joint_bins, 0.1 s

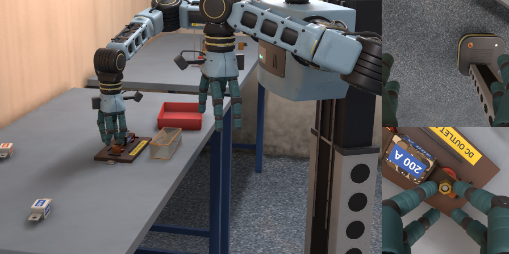R joints 95 31 -112 85 96 -71 -50, 522 -145 904, 0 0 -100, -20 98 0, 16, tips 19 -16 131, 19 16 131, -19 14 130, -19 -14 130. L joints 102 86 -80 121 -78 108 -53, 362 360 1105, 0 0 -100, 0 -100 0, 112, tips 19 66 131, 19 -66 131, -19 -66 131, -19 66 131. Torso joints 722. Base. Camera 710 1544 1466, -23 -93 -30, -97 24 0

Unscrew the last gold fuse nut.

128 128 128 128 128 128 128 38 128 128 128 128 128 128 128 128 128 128 128 128 128 128 128 128 128 128 128 255 128 128 128 128 128 128 128 128 128 128 128 128 128 128 128 128
